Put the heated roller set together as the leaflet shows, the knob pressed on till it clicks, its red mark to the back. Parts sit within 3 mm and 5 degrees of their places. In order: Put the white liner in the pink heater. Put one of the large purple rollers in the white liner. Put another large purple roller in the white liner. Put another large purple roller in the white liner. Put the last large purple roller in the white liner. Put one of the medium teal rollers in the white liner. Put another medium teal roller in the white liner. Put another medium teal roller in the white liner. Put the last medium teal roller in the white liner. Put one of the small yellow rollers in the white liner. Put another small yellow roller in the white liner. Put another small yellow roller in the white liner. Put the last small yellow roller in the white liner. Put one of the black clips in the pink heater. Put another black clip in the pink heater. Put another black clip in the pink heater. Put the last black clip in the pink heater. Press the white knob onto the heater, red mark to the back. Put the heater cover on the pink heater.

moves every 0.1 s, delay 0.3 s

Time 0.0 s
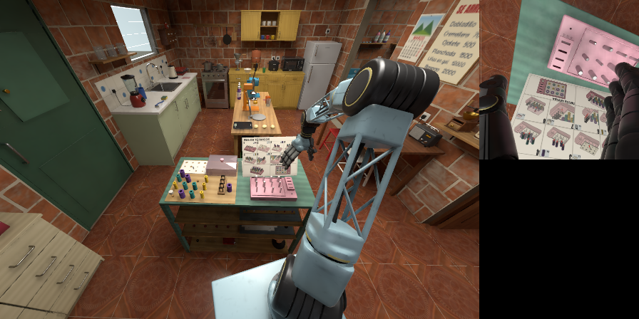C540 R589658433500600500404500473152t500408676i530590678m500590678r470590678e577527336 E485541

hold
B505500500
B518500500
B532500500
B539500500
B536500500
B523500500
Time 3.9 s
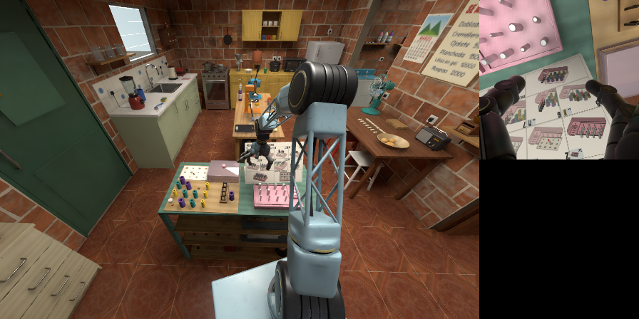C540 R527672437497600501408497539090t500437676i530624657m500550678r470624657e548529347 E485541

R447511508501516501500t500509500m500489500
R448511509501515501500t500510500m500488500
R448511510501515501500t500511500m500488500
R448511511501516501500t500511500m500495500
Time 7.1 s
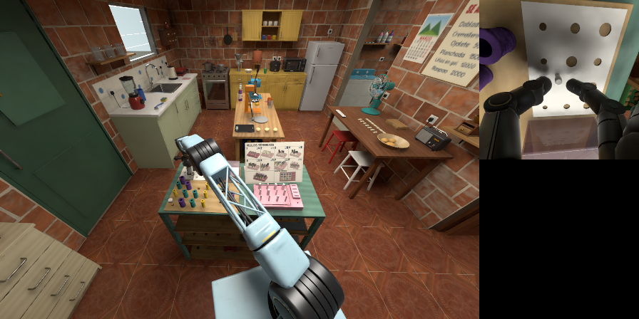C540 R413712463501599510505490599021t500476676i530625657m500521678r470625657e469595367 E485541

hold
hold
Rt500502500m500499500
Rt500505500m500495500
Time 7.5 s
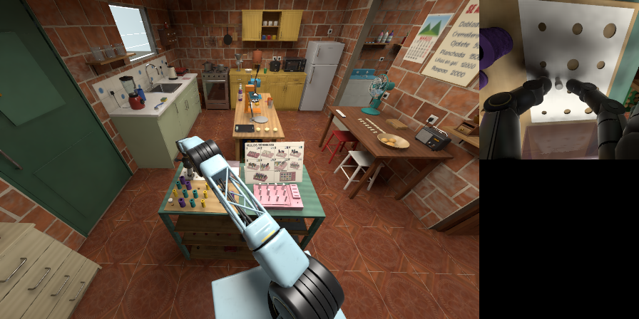C540 R413715463500599510504490599021t500476676i530625657m500521678r470625657e469597367 E485541

Rt500505500
Rt500505500m500495500
Rt500505500m500495500
Rt500505500m500495500
Rt500501500m500499500
Rt500505497i500497502m500492496r500497502
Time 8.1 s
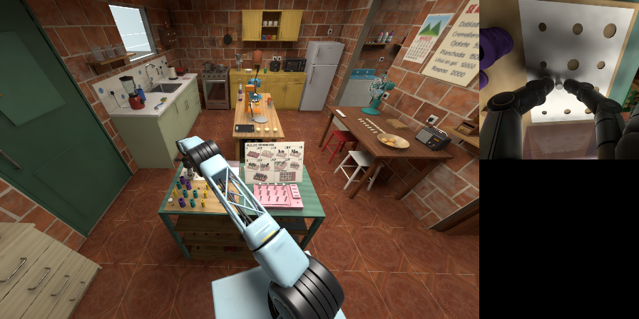C540 R413715463500599510504489599012t500481676i530625657m500516678r470625657e469597367 E485541

Rt500510495i500493506m500484492r500493506
Rt500514494i500493506m500478490r500493506
R500498500t500514494i500492506m500480491r500492506
R501491500i500492506r500492506
R501481500i500492506r500492506
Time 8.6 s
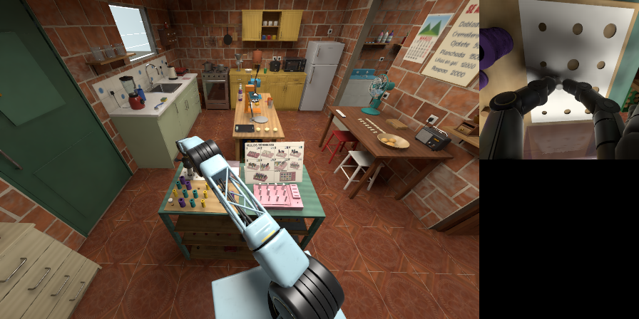C540 R413715463500599510504490599007t500483676i530622659m500514677r470622659e469597367 E485541

R500469500i500492505m500480491r500492505
R500461499i500492505r500492505
R500457499i500492505r500492505
R501454500i500492505r500492505
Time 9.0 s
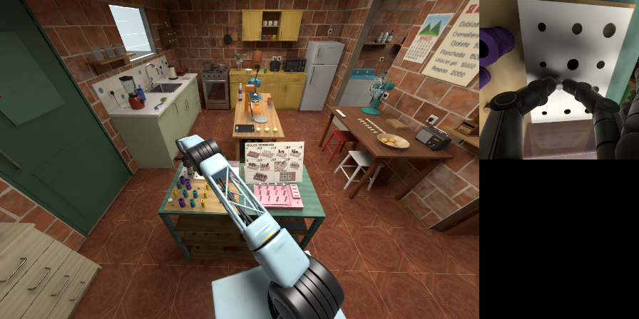C540 R413711463500599511504489599006t500484675i530612667m500513677r470612667e469595366 E485541

R503453499i500493504r500493504
R506455497
R514461492
R524468487
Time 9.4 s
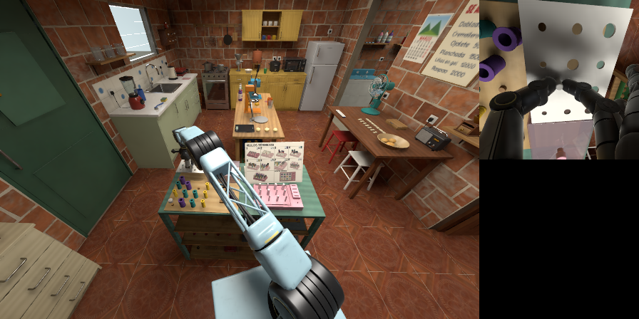C540 R413693463500599511504489599006t500484675i530602673m500513677r470602673e471584364 E485541

R535480481
R542491477500500500500
R545500475
R545503475
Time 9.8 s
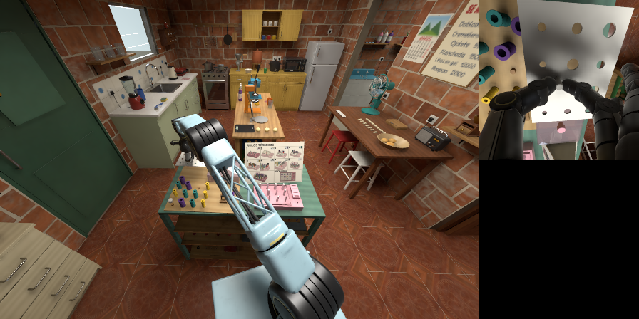C540 R419676460500599511504489599006t500484675i530598675m500513677r470598675e476569359 E485541

R545504474500500499500
R545504474
R545504474
R546505476
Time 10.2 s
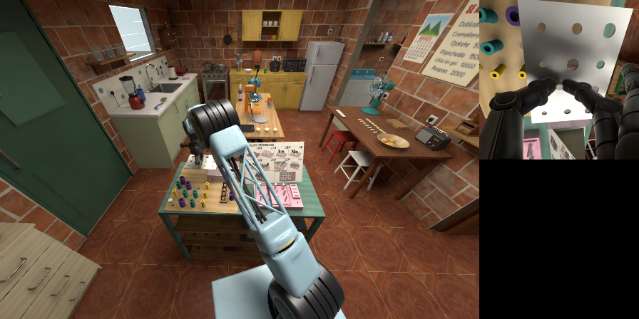C540 R438675449500599511504489599006t500484675i530598675m500513677r470598675e485551351 E485541

R546505476
R546504476
R546504477500499499500
R547505479
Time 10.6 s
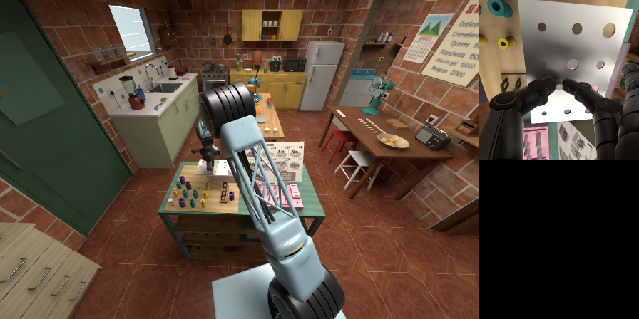C540 R458677438500599512504488599006t500484675i530598675m500513677r470598675e495539344 E485541

R547505480500500500500
R548505481
R549504481
R549504483
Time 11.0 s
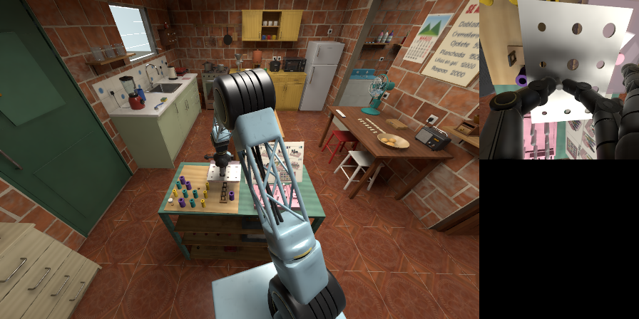C540 R478680428500599513503487599006t500484675i530598675m500513677r470598675e505531340 E485541

R549505484500500499500
R549505484
R550505485
R550505486500500500500
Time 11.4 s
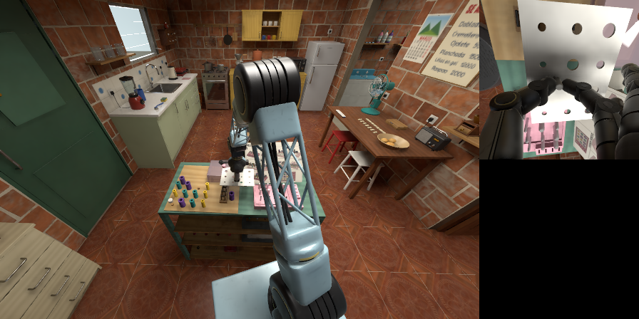C540 R500682420500599513503487599006t500484675i530598675m500513677r470598675e516526337 E485541

R550505485
R550505485
R549504485500500499500
R548505486
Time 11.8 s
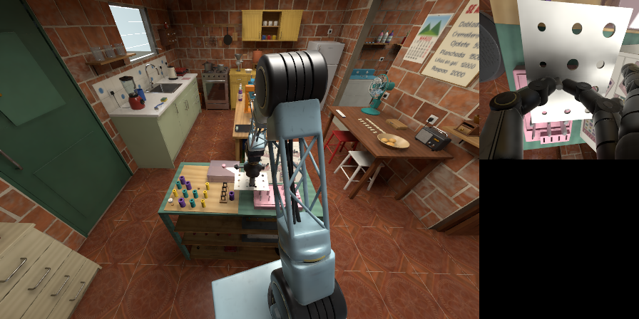C540 R522684414500599513503487599006t500484675i530598675m500513677r470598675e527522336 E485541

R542505487
R534505490
R521507494
R510510497
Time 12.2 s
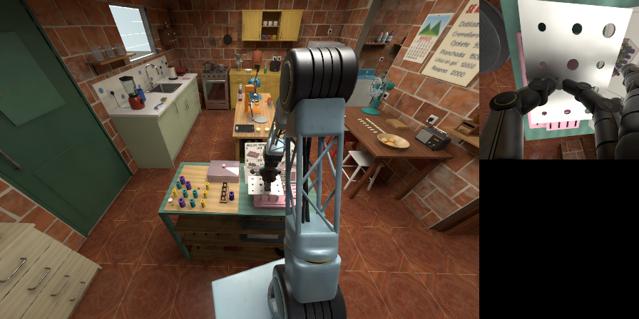C540 R543686408501599514503486599006t500484675i530598675m500513677r470598675e539521335 E485541

R503507499
R501502499
R500499499501500500500
hold
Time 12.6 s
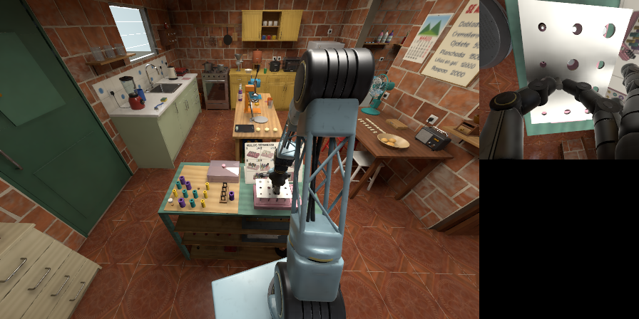C540 R553690405501599513503487599006t500484675i530598675m500513677r470598675e546522336 E485541

hold
R500503501
R499507502499500500500
R499508502
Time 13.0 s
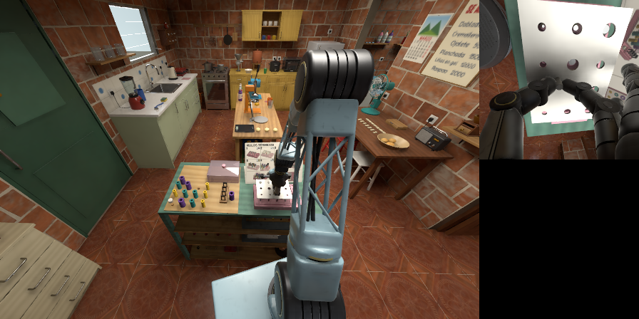C540 R554690404501599514503486599006t500484675i530598675m500513677r470598675e546522337 E485541

R500506501
R500505500
R500506500
R500509500
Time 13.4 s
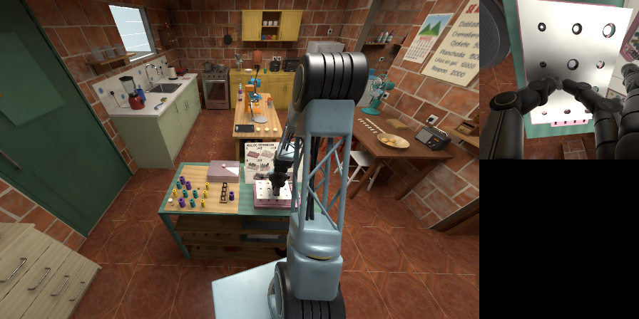C540 R554693405501599513503487599006t500484675i530598675m500513677r470598675e546523339 E485541

R500512499
R500516500
R500517500
R500514500
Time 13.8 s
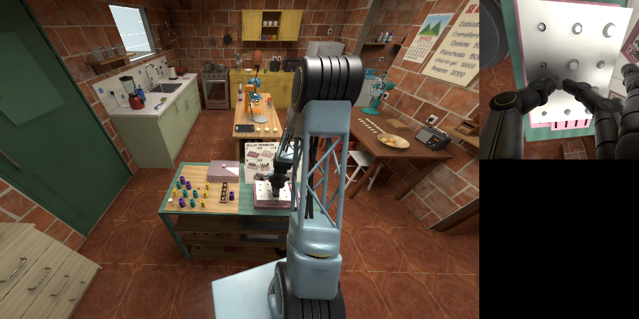C540 R554696405501599513503487599006t500484675i530598675m500513677r470598675e547525342 E485541

R500510499
R500507500
R500506500
R500504500
